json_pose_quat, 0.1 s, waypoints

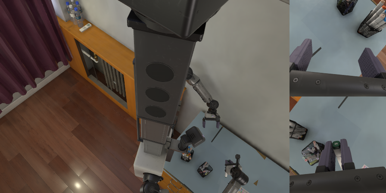R 520 104 1020, -25 66 -71, 93 36 0, 15. L 370 361 1000, 18 -74 -64, -97 -23 0, 94. Base. Camera 61 -461 2597, -14 50 -85, 96 27 1
{"right": {"position": [0.520, 0.104, 1.020], "rotation": [0.313, -0.525, -0.762, -0.214], "gripper": 0.015}, "left": {"position": [0.370, 0.361, 1.000], "rotation": [0.262, 0.712, -0.561, 0.331], "gripper": 0.094}, "base": [0.000, 0.000, 0.000]}

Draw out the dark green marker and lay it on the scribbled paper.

{"right": {"position": [0.534, 0.091, 1.001], "rotation": [0.276, -0.532, -0.779, -0.185], "gripper": 0.010}, "left": {"position": [0.369, 0.361, 0.999], "rotation": [0.261, 0.710, -0.562, 0.334]}}
